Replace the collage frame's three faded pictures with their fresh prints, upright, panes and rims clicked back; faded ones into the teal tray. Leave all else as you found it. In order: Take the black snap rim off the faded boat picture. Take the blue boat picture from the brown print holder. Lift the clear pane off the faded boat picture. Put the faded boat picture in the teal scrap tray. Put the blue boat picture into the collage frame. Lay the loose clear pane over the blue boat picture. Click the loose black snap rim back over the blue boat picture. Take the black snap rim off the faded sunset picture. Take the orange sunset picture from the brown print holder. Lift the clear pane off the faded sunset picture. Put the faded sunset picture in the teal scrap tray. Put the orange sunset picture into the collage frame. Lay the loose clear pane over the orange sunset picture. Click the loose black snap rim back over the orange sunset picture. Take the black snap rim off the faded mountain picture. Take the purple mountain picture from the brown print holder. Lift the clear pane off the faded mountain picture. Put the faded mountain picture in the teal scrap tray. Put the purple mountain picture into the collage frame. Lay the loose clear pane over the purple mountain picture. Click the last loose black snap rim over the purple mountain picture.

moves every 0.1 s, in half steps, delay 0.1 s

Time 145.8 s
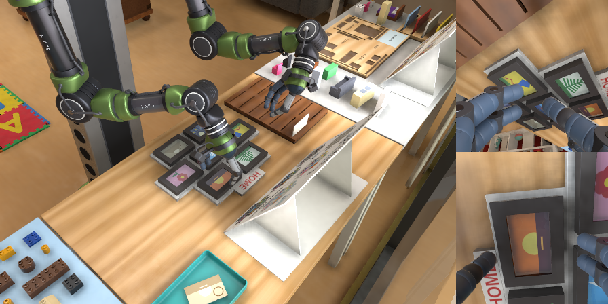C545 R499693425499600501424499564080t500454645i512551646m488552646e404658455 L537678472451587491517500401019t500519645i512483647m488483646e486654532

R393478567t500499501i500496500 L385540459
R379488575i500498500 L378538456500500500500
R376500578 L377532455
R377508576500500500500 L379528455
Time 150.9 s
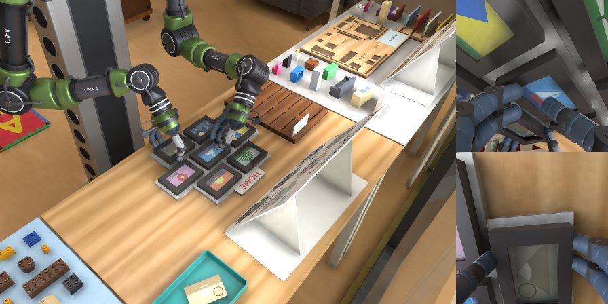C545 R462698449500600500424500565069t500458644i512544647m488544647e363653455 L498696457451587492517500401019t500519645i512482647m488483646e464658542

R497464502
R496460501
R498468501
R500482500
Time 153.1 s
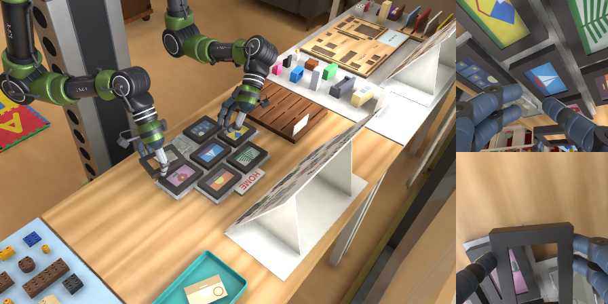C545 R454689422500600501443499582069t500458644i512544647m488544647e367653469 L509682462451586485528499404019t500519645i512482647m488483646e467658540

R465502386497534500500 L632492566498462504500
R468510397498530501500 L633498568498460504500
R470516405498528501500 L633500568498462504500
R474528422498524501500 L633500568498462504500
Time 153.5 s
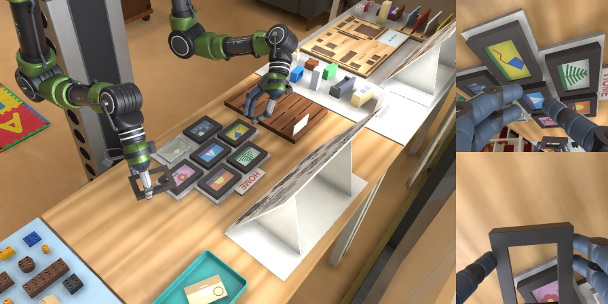C545 R450690405501600501458499591069t500458644i512544647m488544647e376655472 L529681472453584474547499412019t500519645i512482647m488483646e473657539

R478536437497518500500 L635500567500462503500
R486544458497512500500 L632500566500460503500
R490548477 L628500564500462503500
R496546491 L614500560500466503500
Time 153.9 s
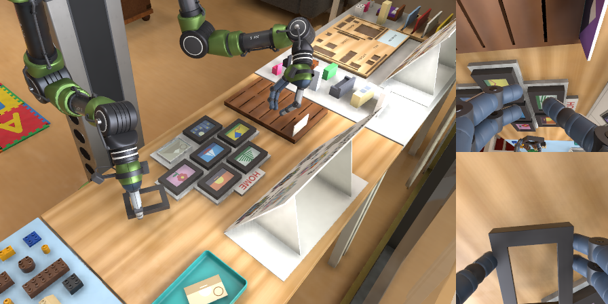C545 R447697396501600501466500594069t500458644i512544647m488544647e379656472 L550681483457583463565500424019t500519645i512482647m488483646e482656539

R496540498 L600500550498470501500
R497530500 L574500539498478501500
R498522501 L552500526500484500500
L529498516500490500500
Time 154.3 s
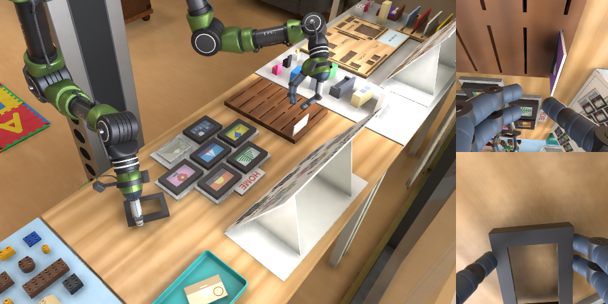C545 R447702396500600500466500594069t500458644i512544647m488544647e379656472 L564681490462582457575500433019t500519645i512482647m488483646e490654540

L513498508
hold
hold
hold
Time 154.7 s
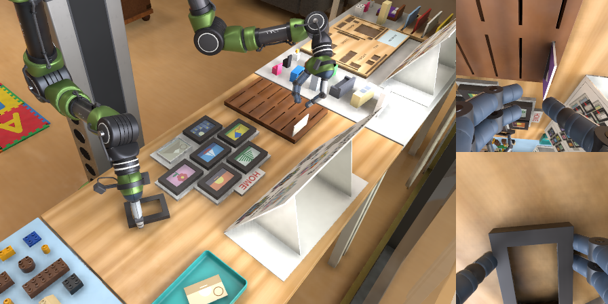C545 R447703396501600500466500594072t500457644i512545647m488545647e379656472 L566681490463582456576500435019t500519645i512482647m488483646e490654540

Rt500532493i500473495m500473495
Rt500511499i500491500m500491500
Rt500499500i500501500m500501500
Rt500498500i500502500m500502500
Rt500497500i500503500m500503500
Rt500497500i500503500m500503500
hold
Rt500497500i500501500m500501500
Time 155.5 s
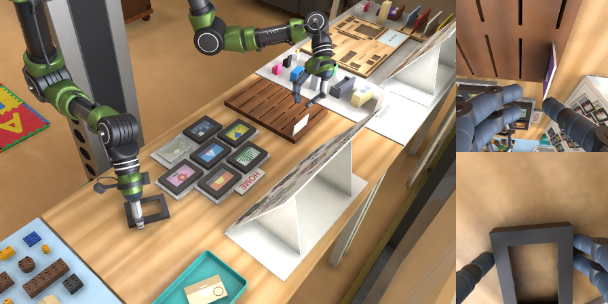C545 R447703396501600500466500594079t500453644i512549647m488549647e379656472 L566681490463582456576500435019t500519645i512482647m488483646e490654540

Rt500498501i500499500m500499500 L500500500
R497496500 L507508492
R497490500 L516518485
R498480501 L522536479502500499500
R500468500 L523550480
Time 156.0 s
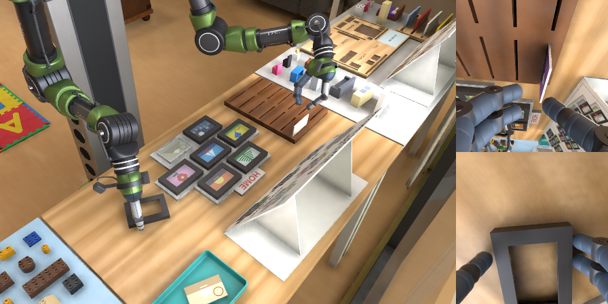C545 R447702396501600500466500594080t500451645i512548647m488548647e379656472 L568684489463582456576500435019t500519645i512482647m488483646e492653539

R501452504 L515554486
R504438515500496500500 L507550492
R513438548501488502500 L500540497
R526446585501478502500 L497530500
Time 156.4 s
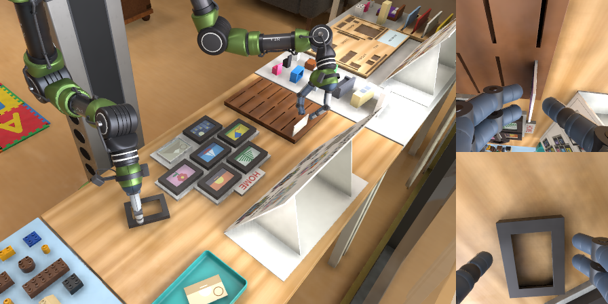C545 R448694398501600500465500594079t500451645i512548647m488548647e378656472 L571692487463582457576500435019t500519645i512482647m488483646e493652539

R536464618501468502500 L498518501
R542478636501464502500
R545490644501462502500
R547498647503460500500
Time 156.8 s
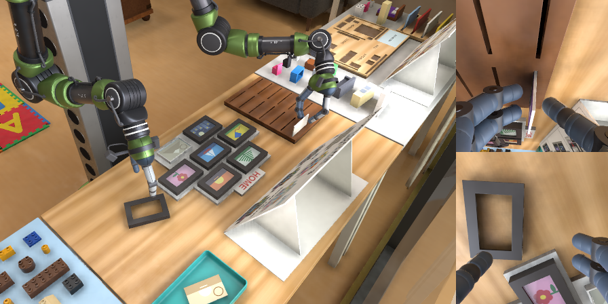C545 R454689418499600499449500586079t500451645i512548647m488548647e370654469 L571694487463582457576500435019t500519645i512482647m488483646e493653539

R547506647503460500500
R545512644503460500500
R539514633503464500500
R533514615504470499500
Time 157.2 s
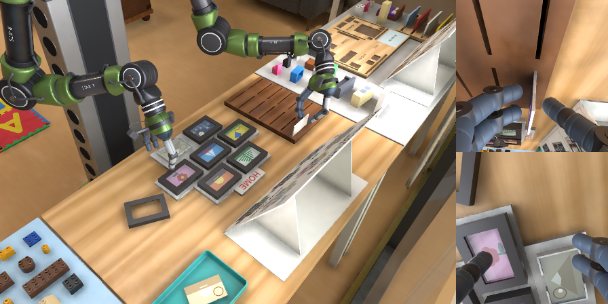C545 R461690440498600499432499573079t500451645i512548647m488548647e366654459 L571694487463582457576500435019t500519645i512482647m488483646e493653539

R526512588503476498500
R518510564502484499500
R510506537502490499500
hold
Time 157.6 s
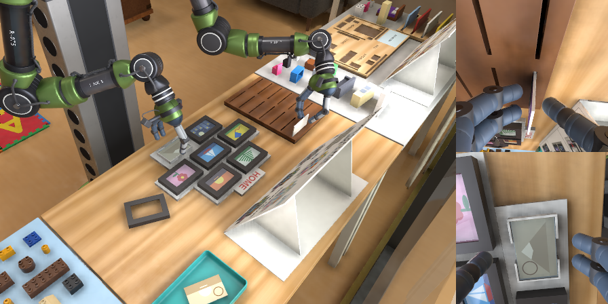C545 R465692452499600500424499565079t500451645i512548647m488548647e368654454 L571694487463582457576500435019t500519645i512482647m488483646e493653539

hold
hold
hold
R498510501t500505500i500496500m500496500 Lt500497500i500504500m500504500
R498522501i500495500 Lt500496500i500505500m500505500
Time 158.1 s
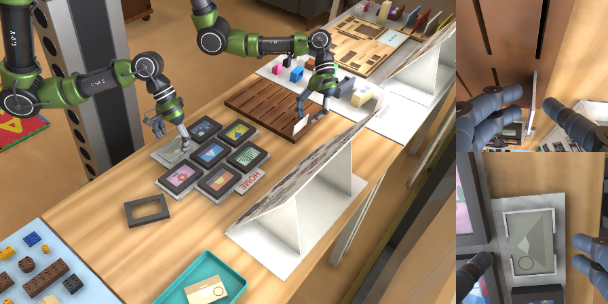C545 R465692453499600501424499564079t500451645i512548647m488548647e368654454 L571694487463582457576500435019t500519645i512482647m488483646e493653539

R498532501t500505500m500495500 Li500505500
R498532501t500505500i500495500m500495500 Lt500496501i500505500m500505500
R498526501i500495500m500495500 Lt500496501i500505500m500505500
R498520501t500504500i500497500m500497500 Lt500496500i500505500m500505500
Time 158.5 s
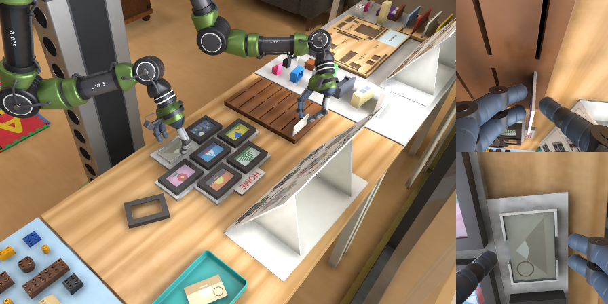C545 R465697453499600501424499565067t500458645i512542647m488542647e367654454 L571694487463582457576500435009t500514646i512488647m488488647e493653539

Rt500516498i500488499m500488499 Lt500494500i500506500m500505500
Rt500505500i500496500m500496500 Lt500494500i500506500m500505500
Rt500497500i500501500m500501500 Lt500495500
Rt500492501m500504500 Lt500487493i500511495m500511495
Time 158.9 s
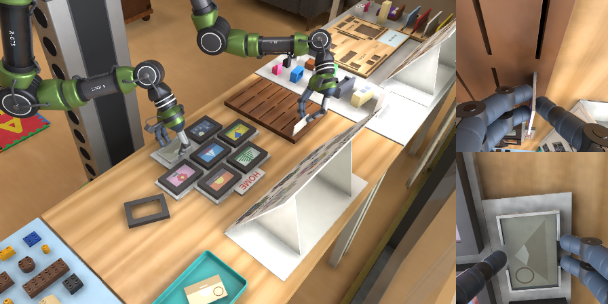C545 R465699453499600501424499565050t500467645i512535646m488535646e367654454 L571694487463582457576500435000t500510646i512493648m488493647e493653539

Lt500474482i500522487m500522487
Ri500501500 Lt500465472i500530480m500530480
Rm500501500 Lt500466474i500528481m500529481
Li500529482m500529482
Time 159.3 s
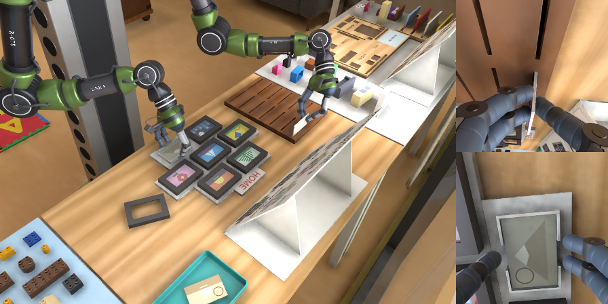C545 R465699453499600501424499565061t500460646i512539647m488538646e367654454 L571694487463582457576500435000t500508644i512495646m488494646e493653539

Lt500466476
R497498500
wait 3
Rt500516500m500482500
hold
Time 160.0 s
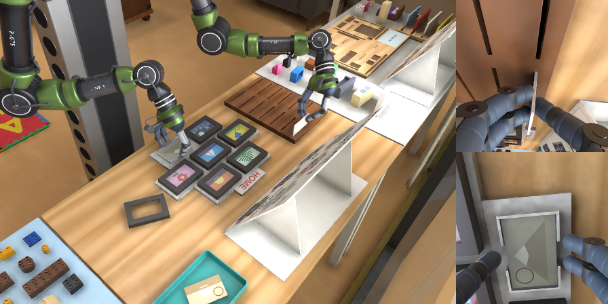C545 R465698453499600501424499565058t500463646i512539647m488536647e367654454 L571694487463582457576500435000t500508644i512495646m488494646e493653539

Rm500485500
R498500501
Rt500504499m500492499
Rt500506499m500488498
Rt500509498m500484496
Rt500511498m500480494
Rt500513497m500477492
Rt500516496m500474491
hold
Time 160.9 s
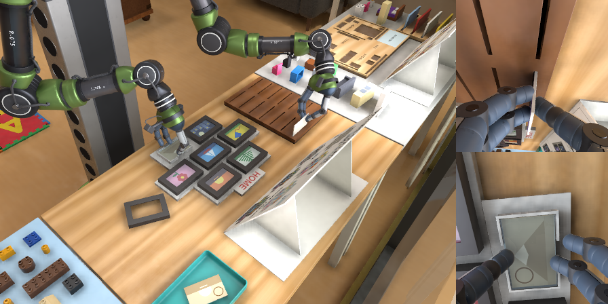C545 R465698453499600501424499564042t500474646i512539647m488525648e367654454 L571694487463582457576500435000t500508644i512495646m488494646e493653539

hold
R497496500 L498492501
R497490500 L498486501
R497480500 L498476501
R499470498 L497468500
R502462486500502500500 L497456500
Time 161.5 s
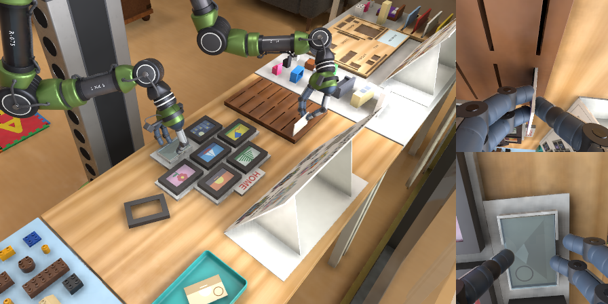C545 R465696453499600501424499565042t500473646i512539647m488525648e367654454 L571692487463582457576500435000t500508644i512495646m488494646e493653539

R508458467500506500500 L499448498
R515464434500512500500 L499442498t500467477m500530481
R526470404500516500500 L498440501
R529480378500520500500 L498442501
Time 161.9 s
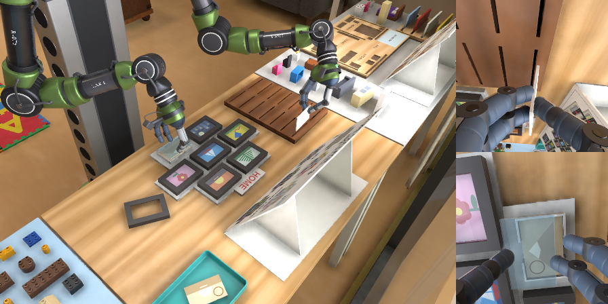C545 R467690445499600501427499568042t500473646i512539647m488525648e371655458 L571683487463582457576500435000t500507644i512495646m488494646e494652538

R532486366500522500500 L498450501
R532490362497524500500 L498464501
R533494363497524500500 L497480500
R532498369497522500500
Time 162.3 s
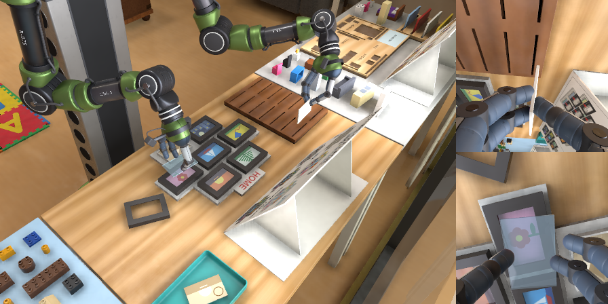C545 R473689424499600502436498577042t500473646i512539647m488525648e383657461 L571677487463582457576500435000t500507644i512495646m488494646e495652538

R530502376497520500500
R527506385497520500500
R524508395497518500500
R522512406497516500500
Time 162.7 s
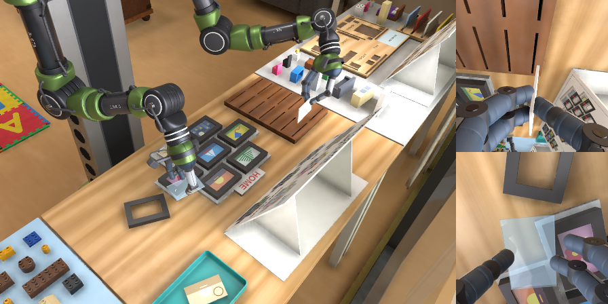C545 R478690405499600501445498583042t500473646i512539647m488525648e395658457 L571677487463582457576500435000t500507644i512495646m488494646e495652538

R519518416497514500500
R517526430499512498500
R513536443499510498500
R508542464
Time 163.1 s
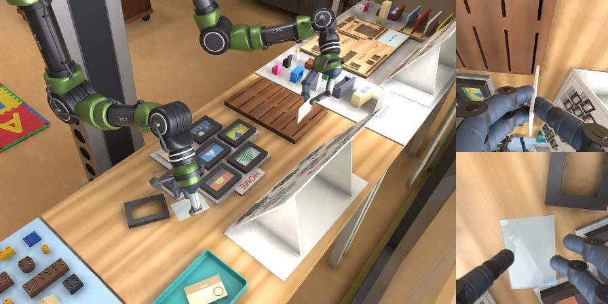C545 R481693393499600501451499587042t500473646i512539647m488525648e402658453 L571677487463582457576500435000t500507644i512495646m488494646e495652538

R503544480
R500542493
R499536498
R497528500
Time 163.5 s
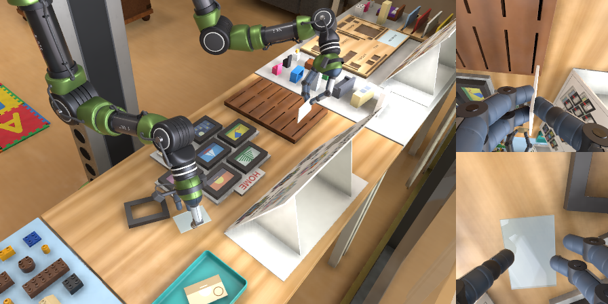C545 R482700390499600501452499588042t500473646i512539647m488525648e402658452 L571677487463582457576500435000t500507644i512495646m488494646e495652538

R498520501
R498512501
hold
hold
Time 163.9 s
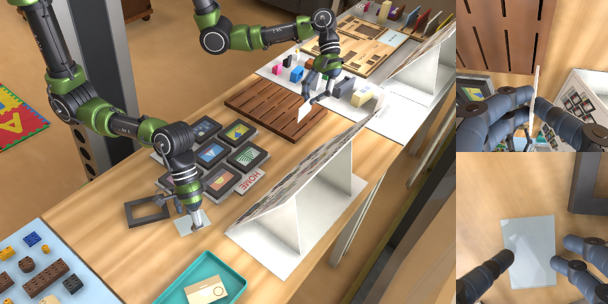C545 R482703390500600501452499588042t500473646i512539647m488525648e402658452 L571677487463582457576500435000t500507644i512495646m488494646e495652538

hold
Rt500501499m500498499 Lt500468478i500530481m500530480
Rt500501500m500500501
R497496500t500498500i500502500m500502500
R497490500t500497500i500503500m500503500
R497480500t500495500i500505500m500505500
R498468501t500487499i500510500m500514499
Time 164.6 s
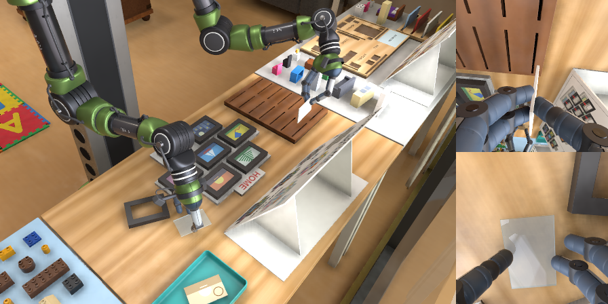C545 R482702390500600501452499588047t500471646i512541647m488528648e402658452 L571677487463582457576500435000t500508644i512495646m488494646e495652538

R498452504i500508500
R497442512500498500500i500504500m500509499
R488440541500494500500t500497500i500498500m500503499
R479450576500488500500i500495500
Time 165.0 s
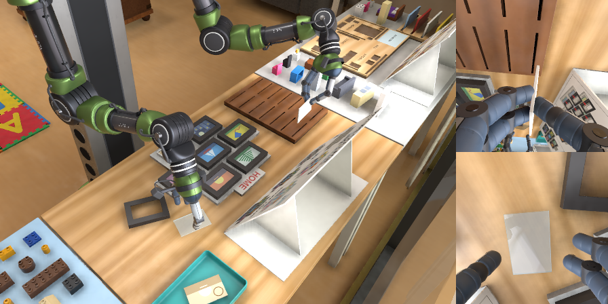C545 R482694392500600500451500587067t500460646i512548647m488539647e402658452 L571677487463582457576500435000t500508644i512495646m488494646e495652538

R468464608500482500500i500493500
R464474626500478500500i500493500
R462484636501478502500
R461492639503476500500
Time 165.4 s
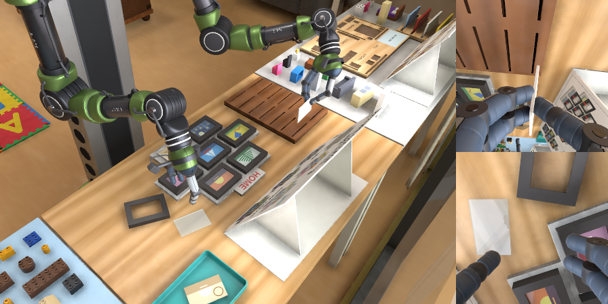C545 R476689410500600500442500582063t500459646i512540647m488539647e391658459 L571677487463582457576500435000t500508644i512495646m488494646e495652538

R461500639503476500500
R461506639503476500500
R463510637503478500500
R464512632503478500500
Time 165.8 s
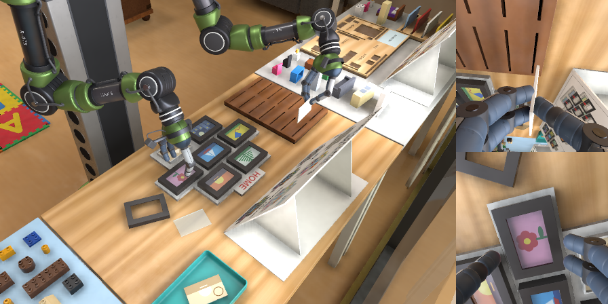C545 R471689432499600500432500573063t500459646i512540647m488539647e377656460 L571677487463582457576500435000t500508644i512495646m488494646e495652538

R467514619503480500500
R471514601503482500500
R479510576503488500500
R485508554503492500500
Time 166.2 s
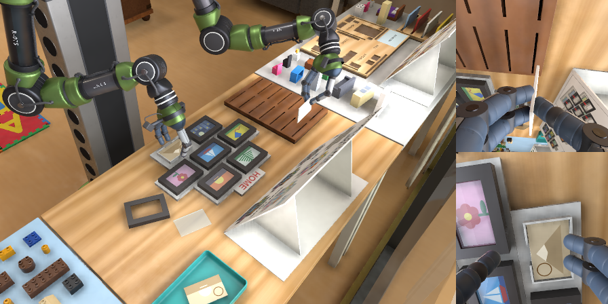C545 R466691449499600500425499566063t500459646i512539647m488539647e369655456 L571677487463582457576500435000t500508644i512495646m488494646e495652538

R491504532
hold
R496500505500498500500
R497500502
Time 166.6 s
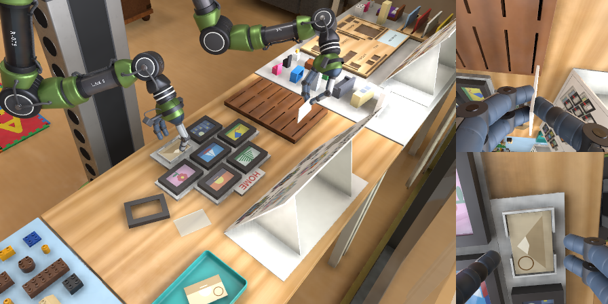C545 R465692453499600501424498565063t500459646i512539647m488539647e368654454 L571677487463582457576500435000t500508644i512495646m488494646e495652538

hold
hold
R498512501
R500524500
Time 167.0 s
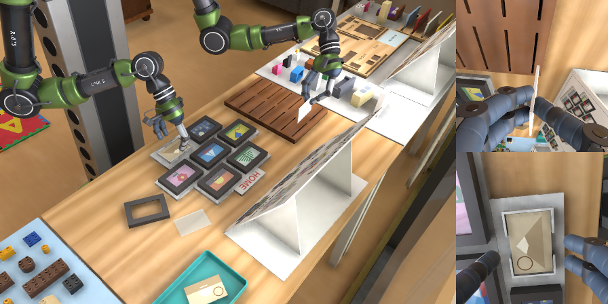C545 R465692453499600501424499565063t500459646i512539647m488539647e368654454 L571677487463582457576500435000t500508644i512495646m488494646e495652538

R500534500
R498534501
R498530501
R498522501 Lt500468479i500530480m500531479
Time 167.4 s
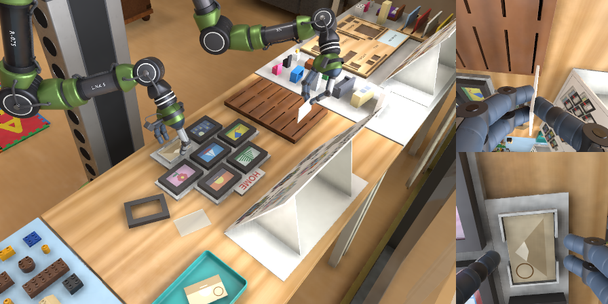C545 R465698453499600501424498565063t500459646i512539647m488539647e367654454 L571677487463582457576500435000t500508644i512495646m488494646e495652538

R498514501
hold
R497502500
hold
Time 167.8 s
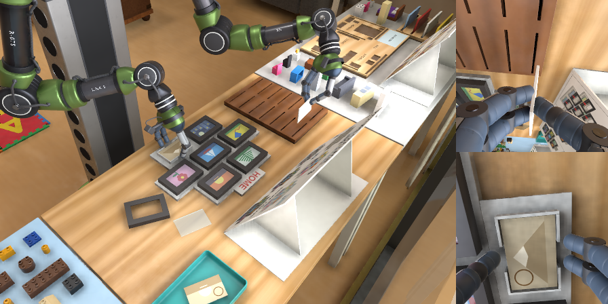C545 R465699453499600501424498565063t500459646i512539647m488539647e367654454 L571677487463582457576500435000t500508644i512495646m488495646e495652538

hold
Rt500517500m500482500
hold
hold
Rt500509499m500492499
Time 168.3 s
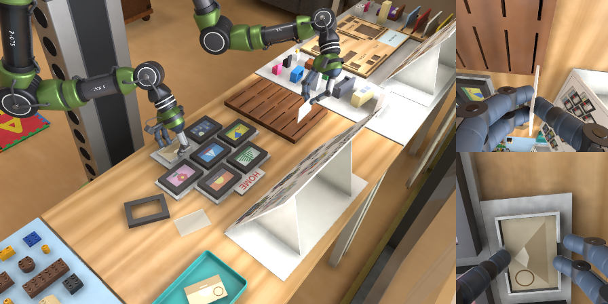C545 R465699453499600501424499565042t500474646i512539647m488526647e367654454 L571677487463582457576500435000t500508644i512495646m488495646e495652538

Rt500508498m500489498
Rt500510498m500485497
Rt500512497m500480495
Rt500513496m500476493
Rt500515495m500474491
Rt500517494
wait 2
R498496501
R498490501
R498480501
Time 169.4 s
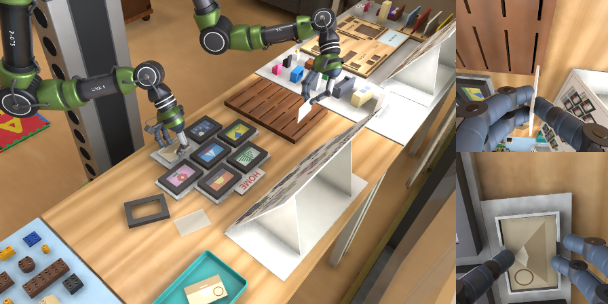C545 R465699453499600501424498564042t500474646i512539647m488526648e367654454 L571677487463582457576500435000t500508644i512495646m488495646e495652538

R499470498
R500458490
R503450478500504500500
R512454446500506500500
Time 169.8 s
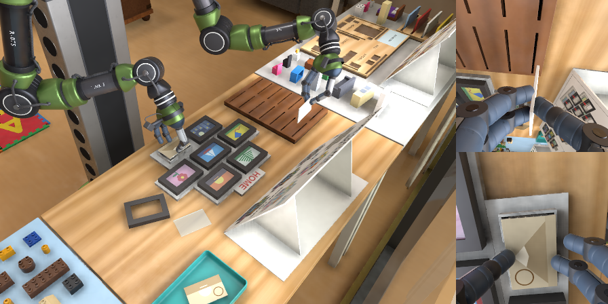C545 R465694452499600501424499564041t500475646i512539647m488526648e368654455 L571677487463582457576500435000t500508644i512495646m488495646e495652538

R520464413500510500500 Lt500469480
R525476386500514500500
R529484368499516498500
R530488363499516498500
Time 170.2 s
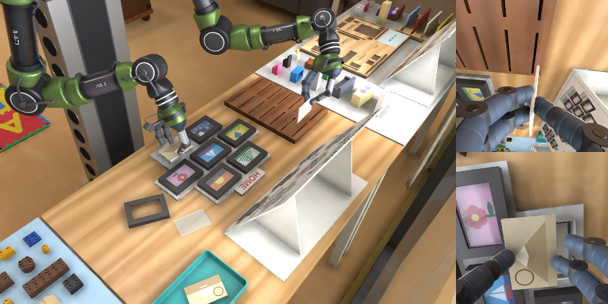C545 R468689439499600502427498569041t500475646i512539647m488526648e375656460 L571677487463582457576500435000t500508644i512495646m488495646e495652538

R530490360497516500500
R531492357497516500500
R531492357497516500500
R531494357497516500500
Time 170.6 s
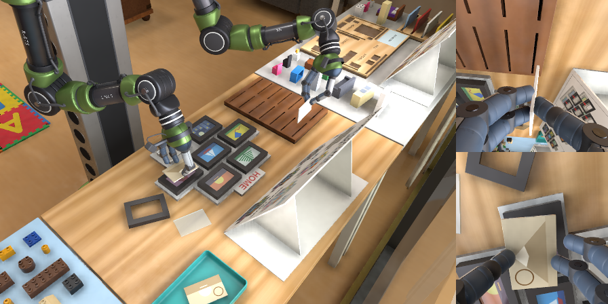C545 R474687417499600502434498575041t500475646i512539647m488526648e388658460 L571677487463582457576500435000t500508644i512495646m488495646e495652538

R530496360497516500500
R530498360497518500500
R530500360499518498500
R532502359499518498500
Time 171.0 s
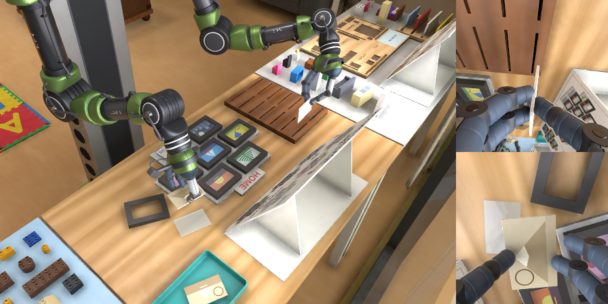C545 R479687395499600501441498581041t500475646i512539647m488526648e402658452 L571677487463582457576500435000t500508644i512495646m488495646e495652538

R532504359499516498500
R532504359497516500500
R530504360497516500500
R530506363497516500500
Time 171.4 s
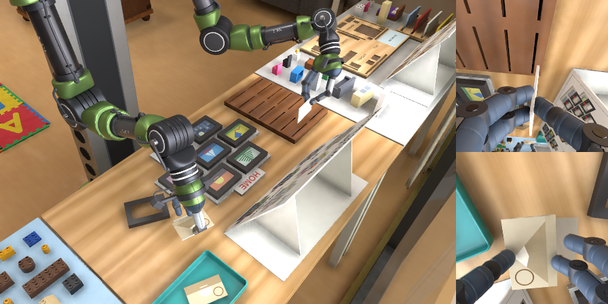C545 R485688373500600501448499586041t500475646i512539647m488526648e414654440 L571677487463582457576500435000t500508644i512495646m488495646e495652538

R530506366497516500500
R526506381497514500500
R524504398497512500500
R517502422499510498500
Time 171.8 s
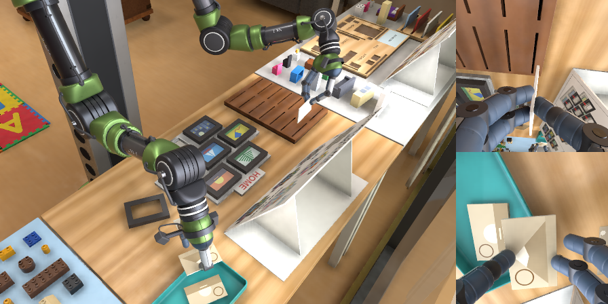C545 R490689352499600501456499590041t500475646i512539647m488526648e424648427 L571677487463582457576500435000t500508644i512495646m488495646e495652538

R512500446
R505498469499504498500
R502498486
hold
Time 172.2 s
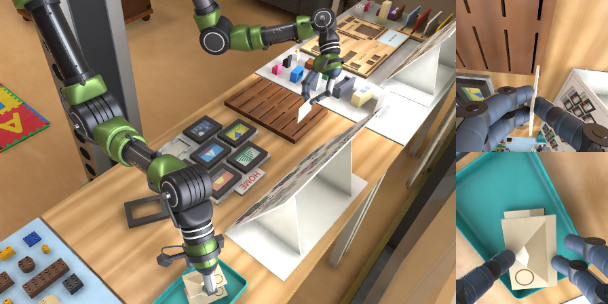C545 R492690343500600501459499591041t500475646i512539647m488526648e427645422 L571677487463582457576500435000t500508644i512495646m488495646e495652538

hold
hold
R500512500501500502500
R500524500504498502500
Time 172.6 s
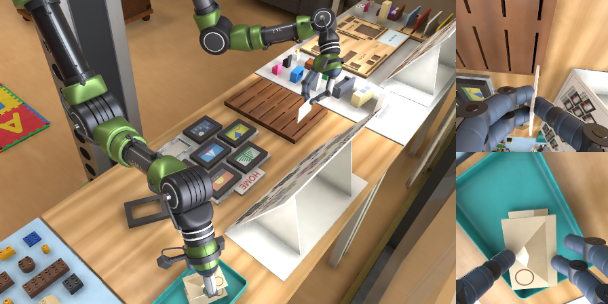C545 R492690343500600501459499591041t500475646i512539647m488526648e427645422 L571677487463582457576500435000t500508644i512495646m488495646e495652538

R502536499505498504500
R500542500505498504500
R500540500
R498534501
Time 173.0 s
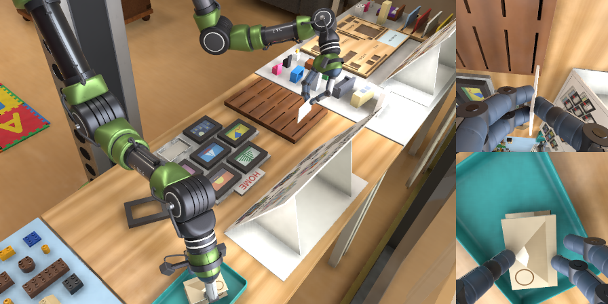C545 R493696343498600503458496591041t500475646i512539647m488526648e428644421 L571677487463582457576500435000t500508644i512495646m488495646e495652538

R498524501
R498518501
hold
hold
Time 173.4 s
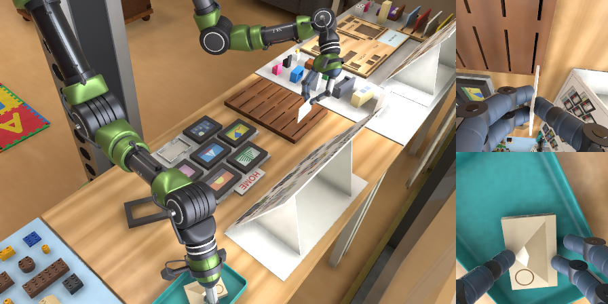C545 R493700343498600504458496591041t500475646i512539647m488526648e428644421 L571677487463582457576500435000t500508644i512495646m488495646e495652538

hold
Lt500469481i500531479m500531478
hold
hold
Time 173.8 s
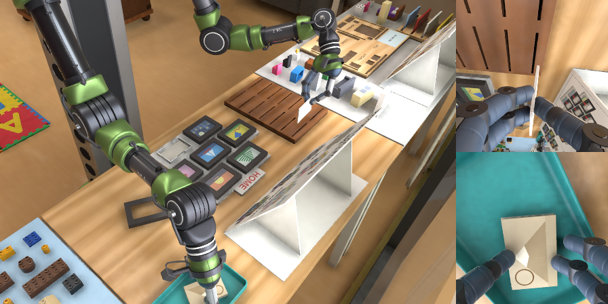C545 R493700343498600503458496591041t500475646i512539647m488526648e428644421 L571677487463582457576500435000t500508644i512495646m488495646e495652538

Rt500501500m500497499
Rt500501500m500499500
R498488501t500498500i500502500m500502500
R498474501t500497500i500503500m500503500
R496454505t500495500i500505500m500505500
